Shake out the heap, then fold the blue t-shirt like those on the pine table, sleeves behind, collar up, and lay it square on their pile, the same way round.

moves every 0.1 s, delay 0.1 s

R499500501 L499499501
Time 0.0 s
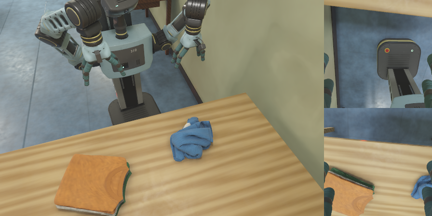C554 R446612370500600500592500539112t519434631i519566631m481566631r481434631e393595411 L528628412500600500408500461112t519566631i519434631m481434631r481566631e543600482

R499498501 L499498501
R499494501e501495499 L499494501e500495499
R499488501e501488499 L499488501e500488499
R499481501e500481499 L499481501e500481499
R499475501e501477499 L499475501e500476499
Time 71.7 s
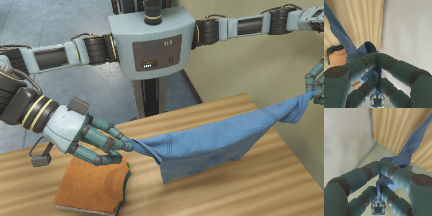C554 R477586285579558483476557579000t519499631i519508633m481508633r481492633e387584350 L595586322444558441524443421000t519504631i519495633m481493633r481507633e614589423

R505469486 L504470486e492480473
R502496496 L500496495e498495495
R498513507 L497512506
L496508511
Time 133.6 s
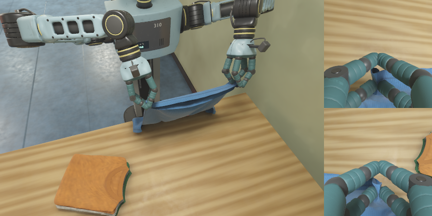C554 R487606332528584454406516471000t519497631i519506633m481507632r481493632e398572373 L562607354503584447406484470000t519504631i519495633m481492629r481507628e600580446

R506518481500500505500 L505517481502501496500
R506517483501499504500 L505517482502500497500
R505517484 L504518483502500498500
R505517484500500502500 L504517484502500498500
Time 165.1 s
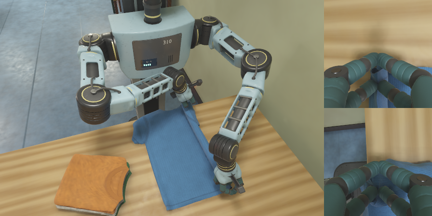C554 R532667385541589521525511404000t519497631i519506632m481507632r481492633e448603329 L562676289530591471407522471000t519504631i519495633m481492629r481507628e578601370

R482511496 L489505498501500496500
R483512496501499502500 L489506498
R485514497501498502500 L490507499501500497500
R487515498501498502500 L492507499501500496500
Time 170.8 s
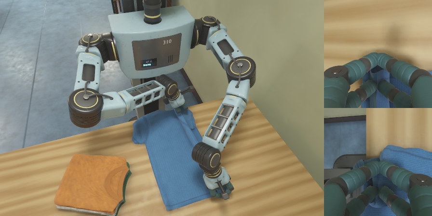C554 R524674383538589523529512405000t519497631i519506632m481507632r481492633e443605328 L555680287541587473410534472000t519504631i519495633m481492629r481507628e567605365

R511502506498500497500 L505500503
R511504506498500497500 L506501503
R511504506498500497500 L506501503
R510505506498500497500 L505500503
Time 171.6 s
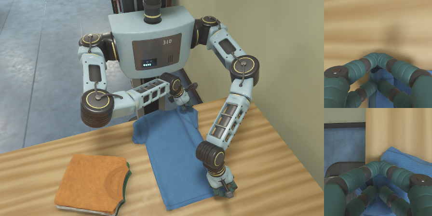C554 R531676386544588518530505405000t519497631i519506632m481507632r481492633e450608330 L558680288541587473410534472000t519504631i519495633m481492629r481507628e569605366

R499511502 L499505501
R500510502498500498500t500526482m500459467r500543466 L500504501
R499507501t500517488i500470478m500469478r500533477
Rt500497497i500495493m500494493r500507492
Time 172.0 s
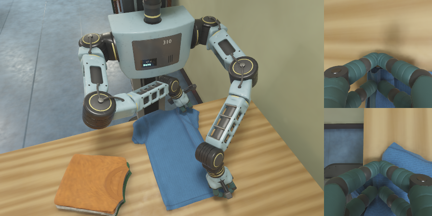C554 R531680386547587516530501405000t519497631i519506632m481507632r481492633e450611330 L558682288541587474410534472000t519504631i519495633m481492629r481507628e569606366

R499501501499500499500t500482500i500515499m500513499r500488498
R500500501t500482501i500518500m500517499r500484498
Rm500519501r500482500
Rm500510500r500491500
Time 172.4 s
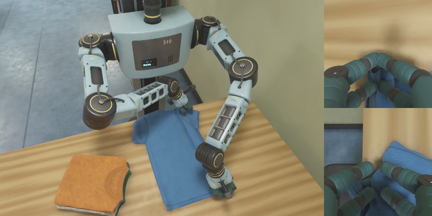C554 R531681386548587515530500405014t519484630i519514631m481515631r481485631e450612330 L558683288541587473410534472000t519504631i519495633m481492629r481507628e569606366

Rm500503500
Ri500501500m500499500r500501500
hold
hold
R501496501t500499500i500501500r500500501
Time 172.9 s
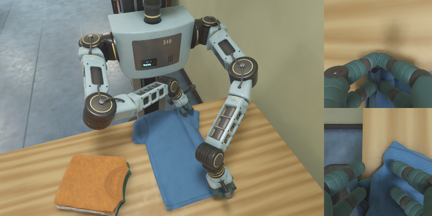C554 R531681386548587515530500405030t519477631i519523631m481524631r481477631e450612330 L558683288541587473410534472000t519504631i519495633m481492629r481507628e569606366

R503493501t500497500i500502500m500502500r500498501
R506489501500500499500
R508486500t500497500i500503500m500503500r500497500
R508484501501500499500e505489501
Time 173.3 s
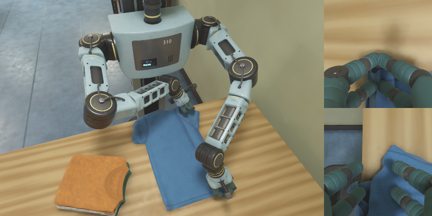C554 R533679386548586515530500405034t519475631i519525631m481525631r481476631e451611330 L558683288541587473410534472000t519504631i519495633m481492629r481507628e569606366

R509483501501500499500t500497500i500503500m500503500r500497500
R509482501t500498500
R509482500500500499500t500497500i500503500m500503500r500497500
R509483500500500498500
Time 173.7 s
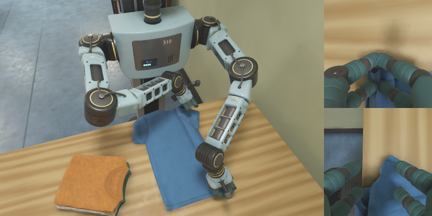C554 R535674387549586516530500405039t519472631i519527631m481527631r481473631e452607330 L558683288541587473410534472000t519504631i519495633m481492629r481507628e569606366

R508484501t500498500i500502500m500502500r500497500
R507486501
R506488501r500499500
R504492501
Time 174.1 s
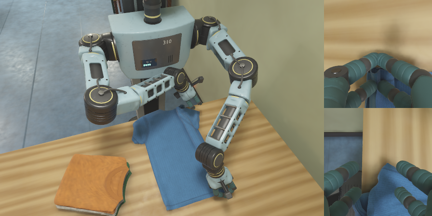C554 R539668386550585516530500405043t519470631i519529631m481529631r481470631e453605330 L558683288541587473410534472000t519504631i519495633m481492629r481507628e569606366

hold
hold
hold
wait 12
R503505500500503500500
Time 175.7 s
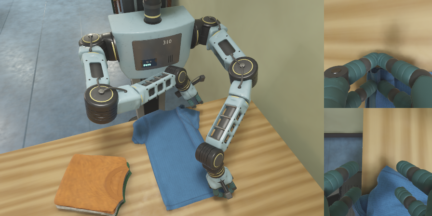C554 R539666386550585516530500405043t519470631i519529631m481529631r481470631e454604331 L558683288541587473410534472000t519504631i519495633m481492629r481507628e569606366

R507511500500507501500
R511518500500510502500
R513521500499512503500t500501500
R514523500499512503500
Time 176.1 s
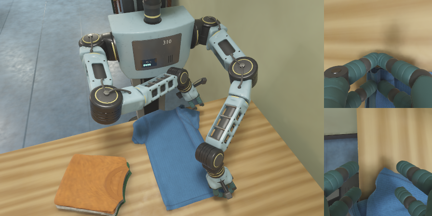C554 R542670386550586512522501403043t519470631i519529631m481529631r481470631e457606332 L558683288541587473410534472000t519504631i519495633m481492629r481507628e569606366

R514523499499513503500
R512521500499512503500
R510517500499510502500
R506513501
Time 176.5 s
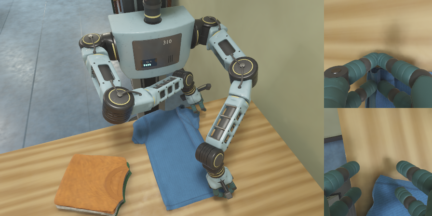C554 R547678385548588504508500400043t519471631i519529631m481529631r481470631e464611335 L559683288541587473410534472000t519504631i519495633m481492629r481507628e569606366

R503510500500503501500
R500508500
R500508500
R499509501
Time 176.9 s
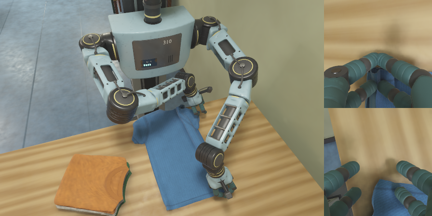C554 R548682385547588502504500400043t519471631i519529631m481529631r481470631e466613336 L559683288541587473410534472000t519504631i519495633m481492629r481507628e569606366

R499509501
R499508501
R499507501i500499500r500501500
R500504500t500505499i500492499m500493499r500508499
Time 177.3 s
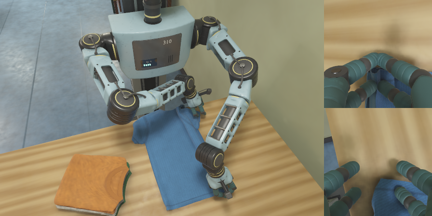C554 R548685385547588502504500400043t519471631i519529631m481529631r481470631e466615337 L559683288541587473410534472000t519504631i519495633m481492629r481507628e569606366

R500502498t500505500i500495500m500496500r500505500
R500501497i500496500m500496500r500505500
R500501497t500503500i500494499m500495500r500506499
R500501497t500512497i500481494m500482495r500520494
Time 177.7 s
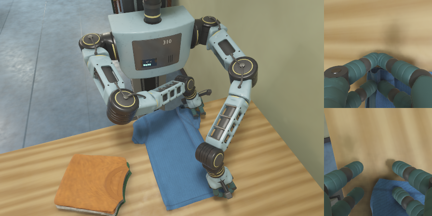C554 R548686385547588502504500400033t519476631i519524631m481526630r481474631e466615337 L558683288541587473410534472000t519504631i519495633m481492629r481507628e569606366

R500501496t500517494i500474490m500475491r500527490
R499501497t500523490i500467483m500467484r500533483
R499500497t500517493i500477488m500476488r500523488
R499499497t500493504i500510506m500505504r500494504
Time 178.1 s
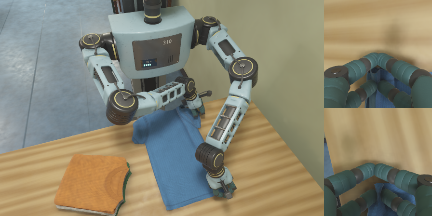C554 R548686383547588502504500400000t519491626i519503624m481509626r481492626e466615336 L559683288541587473410534472000t519504631i519495633m481492629r481507628e569606366

R499499497t500498503i500503504m500497501r500503501
R499500497t500495503i500508505m500504503r500495503
R499500497t500505499i500494499m500492498r500507498
R500499497t500500502i500502503m500501503r500498503
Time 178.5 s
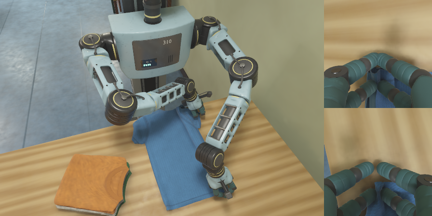C554 R548686382547588502504500400003t519488629i519506628m481510628r481491628e465615336 L559683288541587473410534472000t519504631i519495633m481492629r481507628e569606366

R500498497t500501502
R500498498t500500502i500502503m500500502r500500502
Rt500503501i500499502m500498501r500502501
Rt500505500i500497501m500497501r500504501
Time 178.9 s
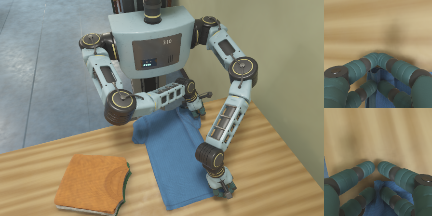C554 R548685381546589502504500400002t519489631i519507630m481509630r481490631e464615336 L559683288541587473410534472000t519504631i519495633m481492629r481507628e569606366

Rt500505500i500496500m500496500r500504500
Rt500505500i500495500m500495500r500505500
Rt500506500i500494500m500494500r500507500
Rt500507499r500507499
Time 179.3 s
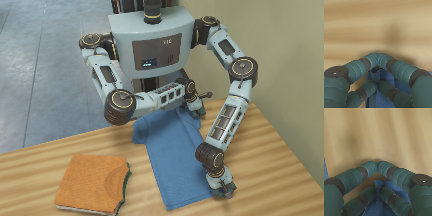C554 R548685381547588502504500400000t519493632i519506632m481508632r481491632e464615336 L558683288541587473410534472000t519504631i519495633m481492629r481507628e569606366

Rt500507497i500491496m500491496r500509496
Rt500518491i500474485m500475486r500525486
Rt500526483i500462471m500462473r500538473
Rt500530479i500458464m500458466r500543466
Rt500529480
Ri500458465
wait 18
R501494502500498499500 L504497502500500502500
R503486504500497499500 L508494504499500504500
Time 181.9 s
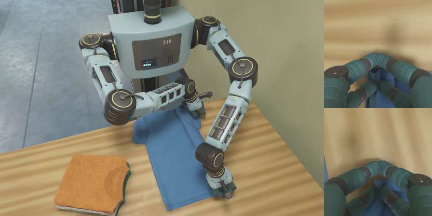C554 R548685381546589502504500400000t519496631i519505633m481507632r481492633e464614336 L558683288541587473410534472000t519504631i519495633m481492629r481507628e569606366

R505480505500495500500 L512491505498500506500
R506478506500495500500 L513490505498500507500
R506478506500495500500 L513490505498500508500
R505477506500495500500 L512490505498500507500
